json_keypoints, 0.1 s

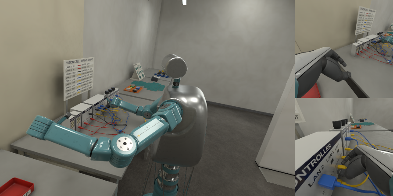R 670 -382 48, 70 -5 -71, -8 -100 -1, 8, tips 15 31 124, 16 65 125, 7 45 64. L 517 402 232, -23 -63 -74, -94 34 0, 12, tips 15 -28 125, 15 -66 125, 6 -43 74. Base. Camera 50 1013 694, 16 -94 -31, -97 -22 14
{"right": {"points": [586.0, -376.3, 132.6, 671.6, -368.3, 47.7, 669.4, -396.5, 47.6], "thumb": [14.5, 31.4, 123.8], "index": [15.9, 64.9, 125.1], "middle": [6.6, 44.6, 64.0]}, "left": {"points": [544.4, 477.6, 321.5, 501.8, 407.7, 232.3, 531.6, 396.9, 232.2], "thumb": [15.1, -28.0, 124.6], "index": [15.3, -65.9, 125.2], "middle": [6.4, -43.4, 74.3]}, "base": [0.0, 0.0, 0.000]}

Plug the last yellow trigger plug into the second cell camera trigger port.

{"right": {"points": [586.1, -376.5, 132.6, 671.9, -366.0, 47.7, 669.3, -399.3, 47.5], "thumb": [15.4, 26.6, 123.8], "index": [14.9, 65.9, 125.1], "middle": [6.6, 44.6, 70.0]}, "left": {"points": [544.4, 477.6, 321.5, 501.7, 407.8, 232.3, 531.7, 396.9, 232.2], "thumb": [15.3, -28.0, 124.6], "index": [15.2, -65.7, 125.2], "middle": [6.3, -43.5, 74.5]}, "base": [-0.1, 0.0, 0.000]}
